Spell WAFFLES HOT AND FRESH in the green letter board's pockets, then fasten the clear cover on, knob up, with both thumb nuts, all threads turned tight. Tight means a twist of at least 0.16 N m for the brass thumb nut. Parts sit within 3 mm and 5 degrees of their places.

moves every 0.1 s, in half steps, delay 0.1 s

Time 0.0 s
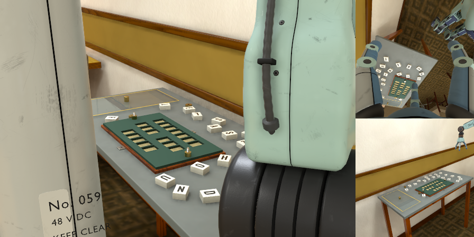C520 R580548423500600500409500459142t500418647i571541647m429541647e533463354

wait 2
B502502497
B505505494
B507508492
B510510489
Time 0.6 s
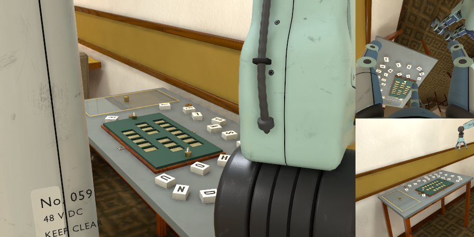C520 R579548423500600500408500461142t500418647i571541647m429541647e531463355

B512512486
B514514484
B516516482
B518518479
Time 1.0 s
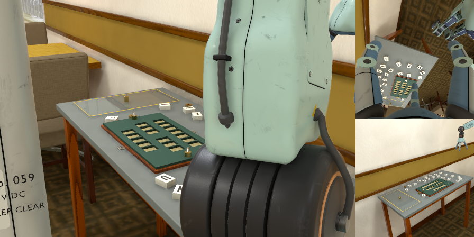C520 R576548423500600500406500465142t500418647i571541647m429541647e524463358

B520520476
B522522474
B525524472
B527525470
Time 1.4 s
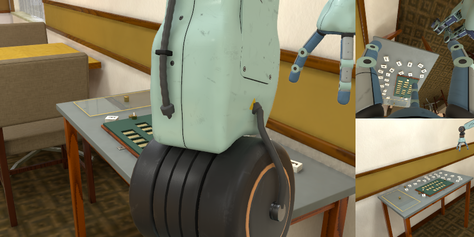C520 R570548424500600501404500473142t500418647i571541647m429541647e513463363

B528527468
B530529465
B531530464
B533532462
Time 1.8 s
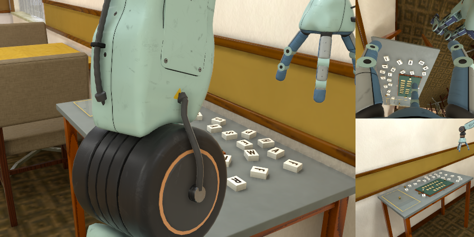C520 R563548426500600500402500483142t500418647i571541647m429541647e500463371

B535533461
B536534459
B536535459
B538536457
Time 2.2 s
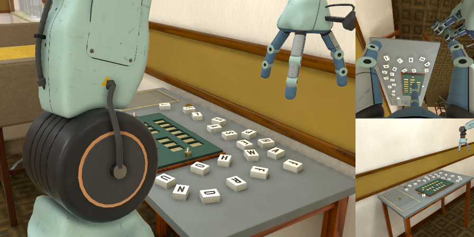C520 R555548430500600500400500495142t500418647i571541647m429541647e486463383

B539536457
B540537455
B540538454
B540539454
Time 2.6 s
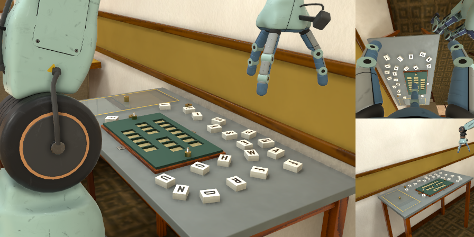C520 R546548435500600500400500508142t500418647i571541647m429541647e471463398

B541539454
B542539453
B542539453
B540538454
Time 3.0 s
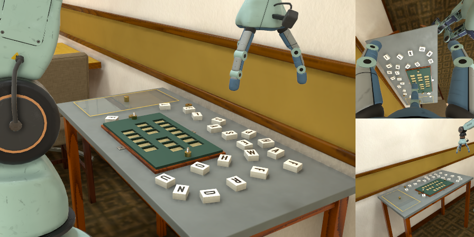C520 R537548442500600500402500522142t500418647i571541647m429541647e459463415

B540538454
B540538454
B540538454
B539537456
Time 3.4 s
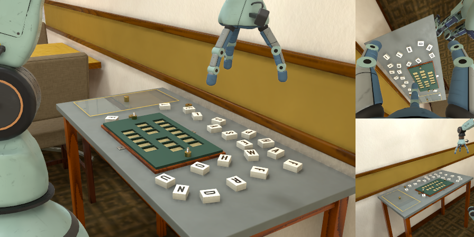C520 R530548449501600500406500535142t500418647i571541647m429541647e449463433

B539537456
B537535458
B536534459
B535533460
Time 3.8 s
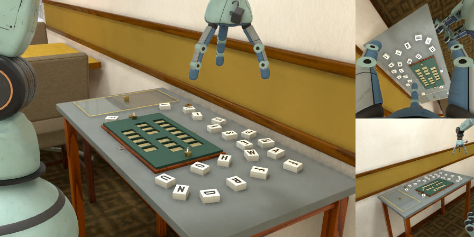C520 R525548456501600500412500547142t500418647i571541647m429541647e442463451

B534532462
B533532463
B531530465
B528528467
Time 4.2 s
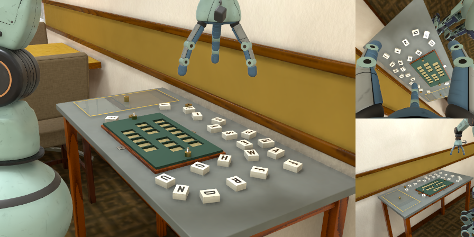C520 R521548464501600500418500557142t500418647i571541647m429541647e438463468

B527526469
B525524471
B523522473
B521521476
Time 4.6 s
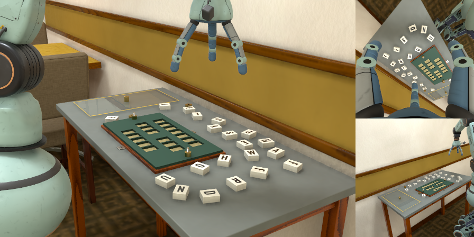C520 R518548469501600500423500564142t500418647i571541647m429541647e436463481

B519519478
B517517480
B515515482
B513513485
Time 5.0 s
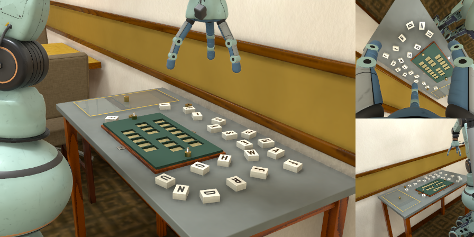C520 R517548473501600500427500569142t500418647i571541647m429541647e435463491

B510510488
B508508491
B505506494
B503503496
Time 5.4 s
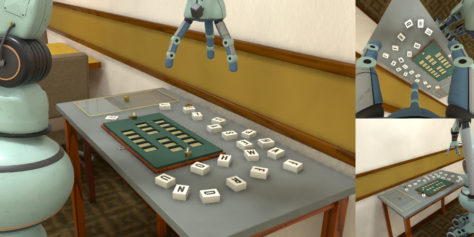C520 R516548476500600500429500571142t500418647i571541647m429541647e435463495

hold
hold
hold
hold
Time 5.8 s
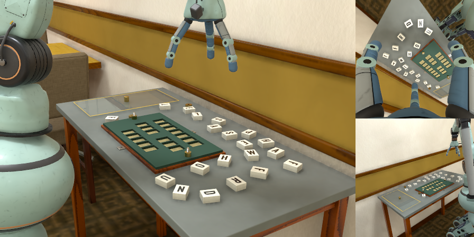C520 R516548475500600500429500571142t500418647i571541647m429541647e435463495

R504506505498510499500t500502500i498499500m502499500
R509514508497522498500t500512500i490494500m510494500
R514524511497532498500i490494500m510494500
R518530516495540497500t500510499i491495499m509495499
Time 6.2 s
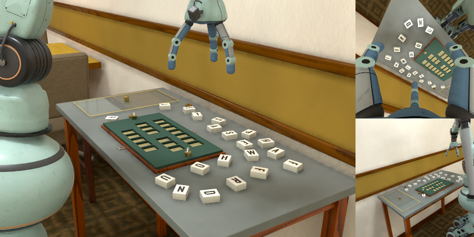C520 R518551477501600498440502580127t500428647i562536647m438536647e437463496

R522536521495544497500t500506499i491495499m509495499
R525538525495546497500t500505500i490495500m510495500
R526540526493548496500t500505500i489494500m511494500
R525540525492546497500t500507500i489494500m511494500
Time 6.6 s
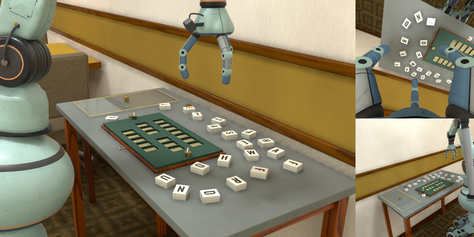C520 R523559482502600493471507595105t500436646i551529647m449529647e442465497

R525542525494546499500t500508500i490494500m510494500
R527540524494544499500t500509500i490494500m510494500
R526542526493544500500t500509500i490494500m510494500
R524540526494544501500t500509500i496497500m504497500
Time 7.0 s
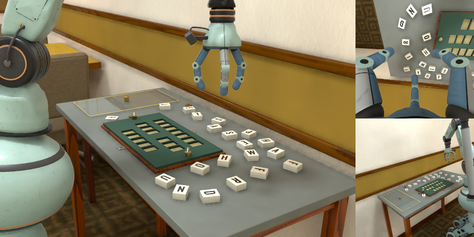C520 R529568487499599487505513599078t500447646i538522647m462522647e451470498

R524540526496544500500t500508500i496497500m504497500
R526542526494544499500t500512500i497498500m503498500
R526542526494542501500t500504500i493496499m507496499
R526542526493542503500t500515497i478488493m522488493
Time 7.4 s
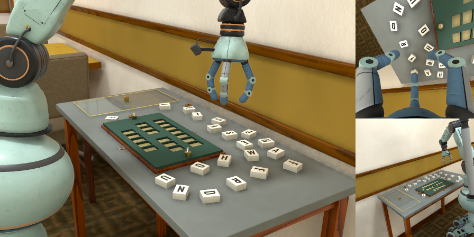C520 R534577493494599484536517592063t500458647i533519646m467519646e461476501

R526544526493544503500t500504499i495498499m505498499
R525544527496544502500t500501501i506504502m494504502
R525544527496542502500
R526542526496542502500
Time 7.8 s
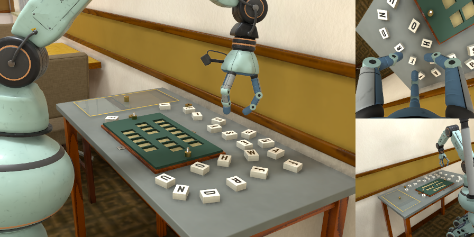C520 R539586498486598483563522575057t500462647i531518646m469518646e472486503

R526544526496542502500
R526544526497542505500
R526546526497540505500
R525546525498538503500
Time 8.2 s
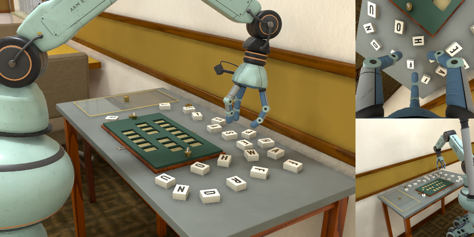C520 R545595504478597486582526551060t500462647i533519647m467519647e482498505

R525546525498540503500
R524548522498540503500
R522550521498536503500
R519550519500532504500
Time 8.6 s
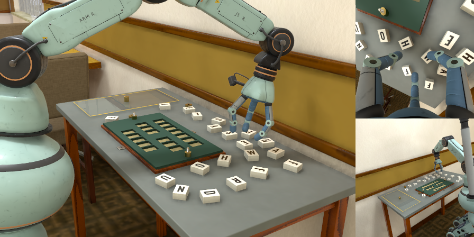C520 R550606509471595492592530525060t500462647i533519647m467519647e490511505

R513544513501524503500
R507534504500514500500
R503524502500508500500
R502516501
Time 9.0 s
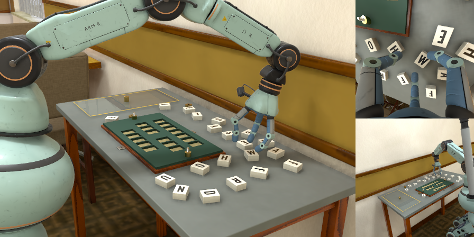C520 R552614511469595495594531512060t500462647i533519647m467519647e493519505

R500506500
hold
hold
R500500500
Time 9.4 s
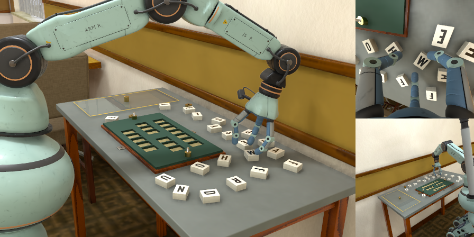C520 R552614511469595496594531512060t500462647i533519647m467519647e493520505

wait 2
R500514500
R499528497501498498500
R499530497
R500520500t500507500i495496500m505497500
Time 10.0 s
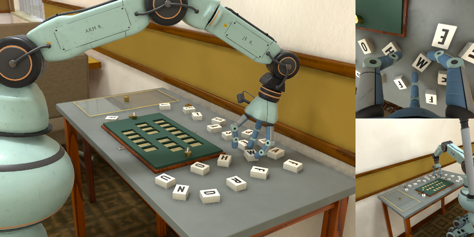C520 R552619511470595496594531513060t500462647i533519647m467519647e494521505

R500510500t500513500i489493500m511493500
Rt500513500i489494500m511493500
R500500500t500513500i489494500m511493500
Rt500506497i489495495m511495495
